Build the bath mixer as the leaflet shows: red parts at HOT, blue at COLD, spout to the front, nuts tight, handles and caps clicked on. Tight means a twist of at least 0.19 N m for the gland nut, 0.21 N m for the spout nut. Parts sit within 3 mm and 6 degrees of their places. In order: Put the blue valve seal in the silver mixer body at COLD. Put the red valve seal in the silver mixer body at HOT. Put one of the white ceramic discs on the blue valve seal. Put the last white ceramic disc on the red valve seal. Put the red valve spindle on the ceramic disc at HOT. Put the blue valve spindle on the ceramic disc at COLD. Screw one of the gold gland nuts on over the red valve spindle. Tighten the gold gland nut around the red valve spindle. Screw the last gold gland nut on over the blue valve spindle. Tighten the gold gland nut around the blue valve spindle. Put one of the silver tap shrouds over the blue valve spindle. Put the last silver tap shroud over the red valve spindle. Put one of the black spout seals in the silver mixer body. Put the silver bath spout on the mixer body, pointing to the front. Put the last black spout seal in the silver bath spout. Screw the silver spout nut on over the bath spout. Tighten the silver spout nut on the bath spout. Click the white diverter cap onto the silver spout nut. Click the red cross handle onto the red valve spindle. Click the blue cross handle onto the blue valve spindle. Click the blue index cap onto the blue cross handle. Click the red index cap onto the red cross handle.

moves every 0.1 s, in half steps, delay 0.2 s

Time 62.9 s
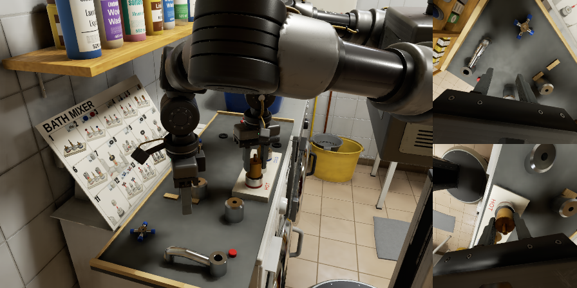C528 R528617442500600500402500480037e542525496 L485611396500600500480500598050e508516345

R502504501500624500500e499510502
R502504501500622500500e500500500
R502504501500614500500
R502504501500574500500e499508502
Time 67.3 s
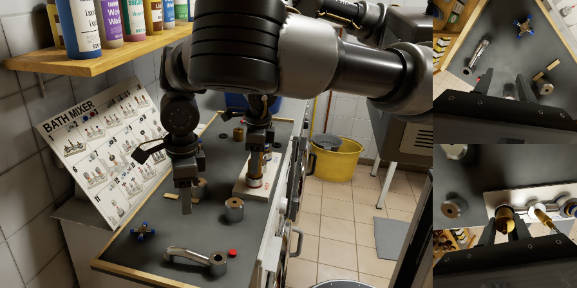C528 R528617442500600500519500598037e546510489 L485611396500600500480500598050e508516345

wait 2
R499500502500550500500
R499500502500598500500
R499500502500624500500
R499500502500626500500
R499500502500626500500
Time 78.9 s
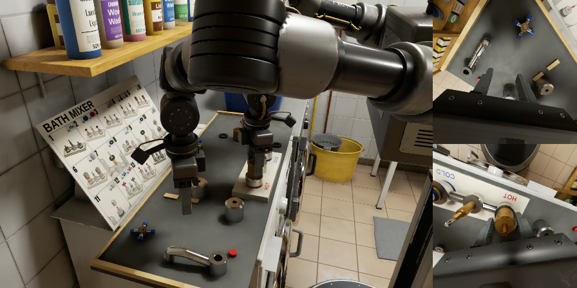C528 R528618442500600500532500405046e545513491 L485611396500600500480500598050e508516345

hold
hold
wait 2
R500500500500538500500
R500500500499574502500
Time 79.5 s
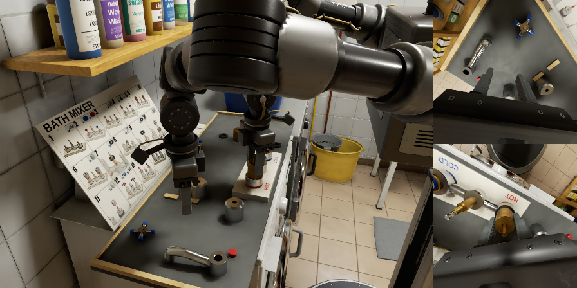C528 R528618442500600500538500407037e544514491 L485611396500600500480500598050e508516345

R500500500499594502500
R500500500500594500500
R500500500500594500500
R500498500500594500500
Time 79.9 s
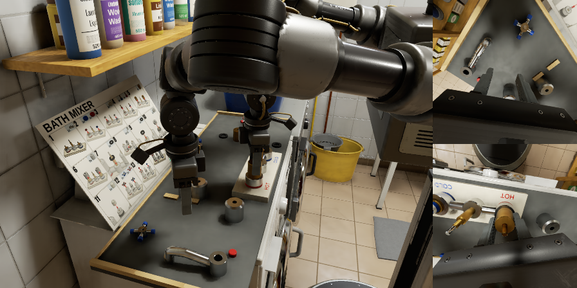C528 R528618442500600500498500400037e543517493 L485611396500600500480500598050e508516345

R500498500500594500500
R500498500500594500500
R500498500500594500500
R500498500500592500500e496518510
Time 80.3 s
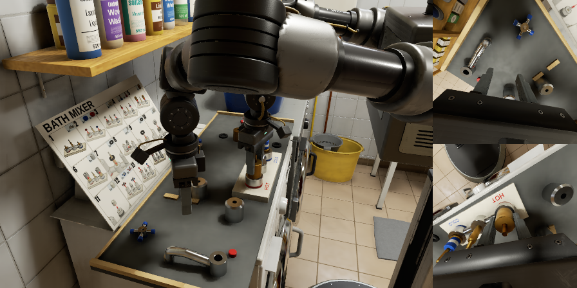C528 R528618442500600501438500422037e542523495 L485611396500600500480500598050e508516345

R500498500499584502500e500502500
R500498500499570502500e502488501
R500498500500556500500
R500498500500544500500
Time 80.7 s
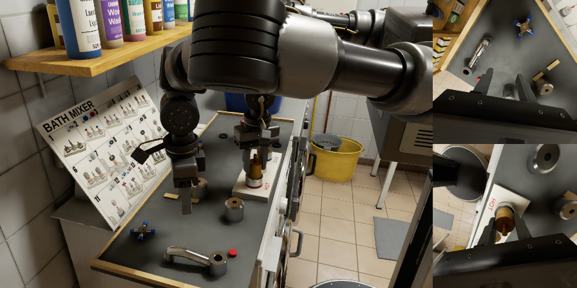C528 R528618442500600501404500473037e542526496 L485611396500600500480500598050e508516345

R500498500500534500500
R500498500500526500500
R500498500500516500500
hold
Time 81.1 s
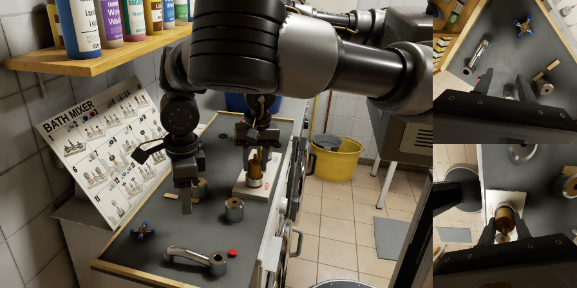C528 R528618442500600500400500504037e541526496 L485611396500600500480500598050e508516345

hold
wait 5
R500498500499502502514
R500496500499502502511
R500484500
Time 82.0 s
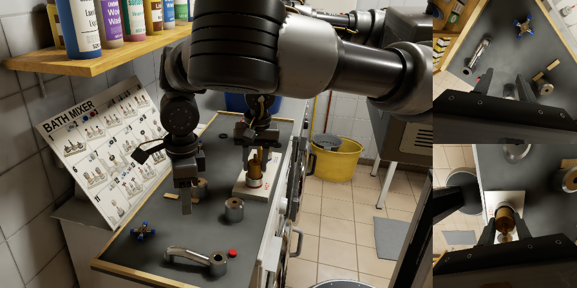C528 R528618442500600500400500510038e541526497 L485611396500600500480500598050e508516345

R502468501e507460498
R500442506e514430502
R499418513500496500503e519420511
R499406531500476500500
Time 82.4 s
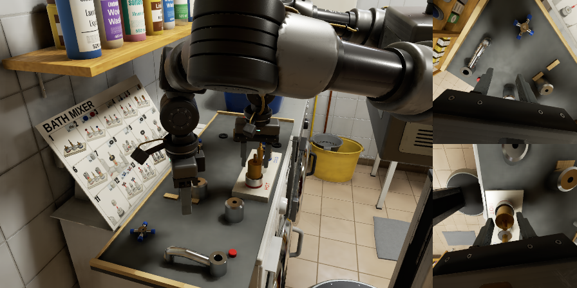C528 R528614442499600500401499511049e542523497 L485611396500600500480500598050e508516345

R498410554500452497500
R495434578501432498500
R493462593500422500500
R494494604500414500500
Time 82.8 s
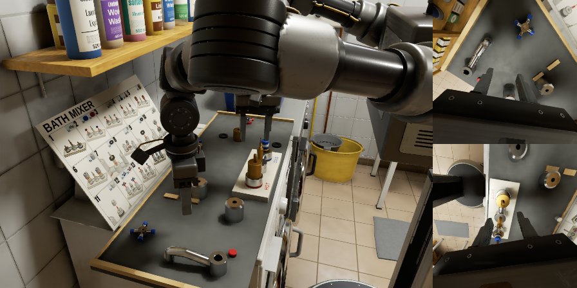C528 R528596449500600500401500489052e546508503 L485611396500600500480500598050e508516345

R493514608500410500500e524486582
R493528608501410498500
R493534608500410500500
R494538607500410500500
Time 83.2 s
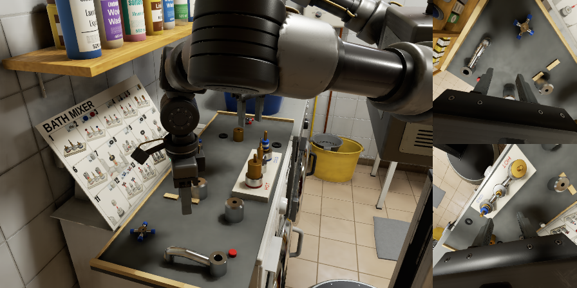C528 R526595470500600500424499435052e551502520 L485611396500600500480500598050e508516345

R493538608500408500500
R493536608502406501500e527506563
R491536607502408501500e529504560
R493534608502408501500e529514560
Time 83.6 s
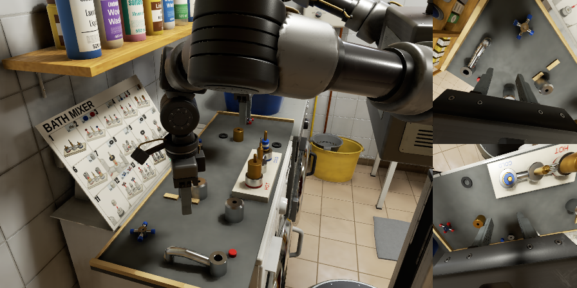C528 R525603492501600499477500403052e556504535 L485611396500600500480500598050e508516345

R494538604500412500500e527532566
R494546588500426500500e520544560
R496552565500446500500e510554546
R497548537500470500500e503550530
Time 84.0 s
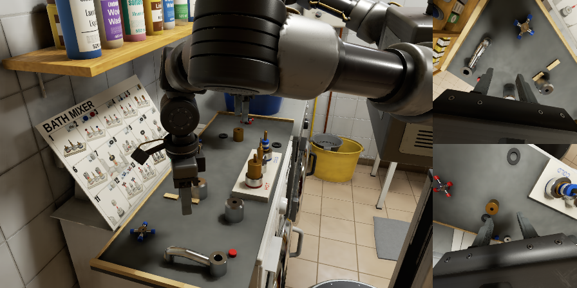C528 R523610512500600500538500407052e561507547 L485611396500600500480500598050e508516345

R498538514e496534510
R500524503
R500512500
hold
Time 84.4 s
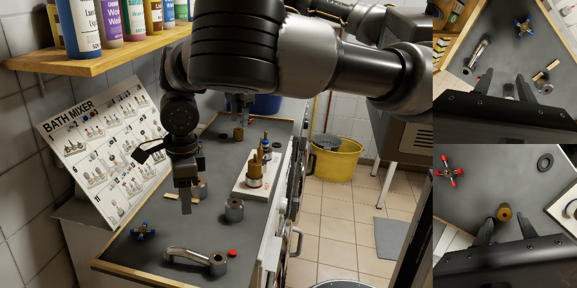C528 R523619519501600499554499416052e562516554 L485611396500600500480500598050e508516345

hold
hold
hold
hold
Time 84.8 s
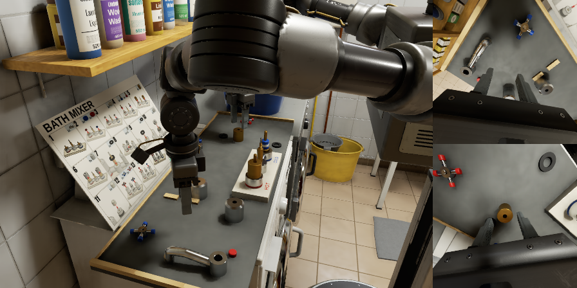C528 R523620520500600500554499416052e562517554 L485611396500600500480500598050e508516345

hold
R500510500 L500494503500500500511
R498522499502500501500 L502490510
R498536499 L503496530
R498542499 L508506552
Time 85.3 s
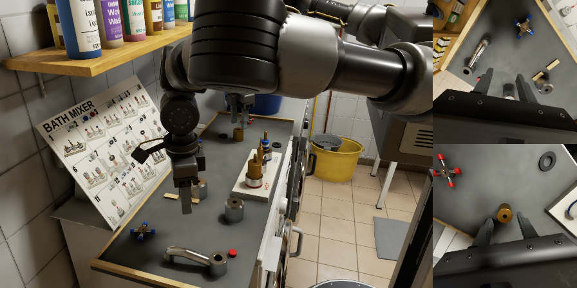C528 R523621519500600500554500416052e562517554 L485610396500600500480500598054e508516345

R500540500 L510516580
R500532500 L512520598
L514522608
R502506501500500500477 L517520608e487510603
